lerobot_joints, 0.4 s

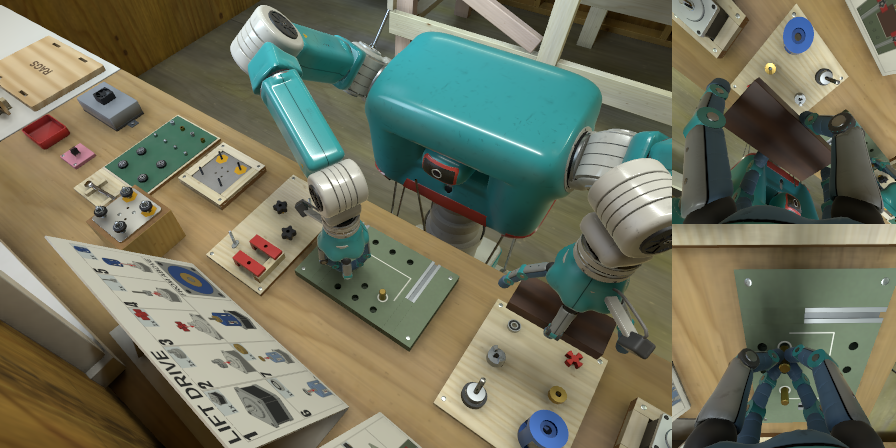R joints 137 34 -108 89 133 -71 -69, 455 -25 54, -1 -1 -100, -70 71 0, 6, tips 0 -9 122, 10 0 123, 0 11 123, -10 0 123. L joints 152 80 -115 101 -50 96 43, 415 303 195, 0 -1 -100, 100 0 0, 49, tips 0 31 123, 76 0 121, 0 -32 123, -76 0 121. Torso joints 231. Base. Camera 768 258 735, -44 -42 -79, -61 79 -7
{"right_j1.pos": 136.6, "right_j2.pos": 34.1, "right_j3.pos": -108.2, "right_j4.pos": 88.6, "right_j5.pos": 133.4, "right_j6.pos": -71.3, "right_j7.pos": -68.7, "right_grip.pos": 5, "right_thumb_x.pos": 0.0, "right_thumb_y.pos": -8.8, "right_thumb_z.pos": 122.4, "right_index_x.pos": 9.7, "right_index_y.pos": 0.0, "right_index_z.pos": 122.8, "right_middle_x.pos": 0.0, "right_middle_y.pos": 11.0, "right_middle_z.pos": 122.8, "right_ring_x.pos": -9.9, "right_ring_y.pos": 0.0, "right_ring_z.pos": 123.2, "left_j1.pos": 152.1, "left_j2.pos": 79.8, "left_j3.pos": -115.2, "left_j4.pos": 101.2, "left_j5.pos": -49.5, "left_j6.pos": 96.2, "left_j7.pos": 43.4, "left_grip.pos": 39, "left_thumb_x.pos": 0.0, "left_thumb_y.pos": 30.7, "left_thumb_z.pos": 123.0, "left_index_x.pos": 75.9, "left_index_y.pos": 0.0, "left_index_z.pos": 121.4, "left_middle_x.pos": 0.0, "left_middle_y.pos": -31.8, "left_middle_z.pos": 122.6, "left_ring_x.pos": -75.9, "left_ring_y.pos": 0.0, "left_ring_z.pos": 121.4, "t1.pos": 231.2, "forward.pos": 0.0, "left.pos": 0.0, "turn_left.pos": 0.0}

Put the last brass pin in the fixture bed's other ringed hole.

{"right_j1.pos": 135.9, "right_j2.pos": 34.0, "right_j3.pos": -108.4, "right_j4.pos": 89.2, "right_j5.pos": 132.6, "right_j6.pos": -70.3, "right_j7.pos": -68.2, "right_grip.pos": 0, "right_thumb_x.pos": 0.0, "right_thumb_y.pos": 3.2, "right_thumb_z.pos": 115.5, "right_index_x.pos": -9.3, "right_index_y.pos": 0.0, "right_index_z.pos": 111.1, "right_middle_x.pos": 0.0, "right_middle_y.pos": -8.2, "right_middle_z.pos": 110.5, "right_ring_x.pos": 10.0, "right_ring_y.pos": 0.0, "right_ring_z.pos": 110.3, "left_j1.pos": 152.1, "left_j2.pos": 79.8, "left_j3.pos": -115.2, "left_j4.pos": 101.2, "left_j5.pos": -49.5, "left_j6.pos": 96.2, "left_j7.pos": 43.4, "left_grip.pos": 27, "left_thumb_x.pos": 0.0, "left_thumb_y.pos": 13.6, "left_thumb_z.pos": 116.9, "left_index_x.pos": 75.6, "left_index_y.pos": 0.0, "left_index_z.pos": 121.6, "left_middle_x.pos": 0.0, "left_middle_y.pos": -5.9, "left_middle_z.pos": 111.7, "left_ring_x.pos": -75.6, "left_ring_y.pos": 0.0, "left_ring_z.pos": 121.6, "t1.pos": 231.3, "forward.pos": -0.1, "left.pos": 0.0, "turn_left.pos": 0.0}
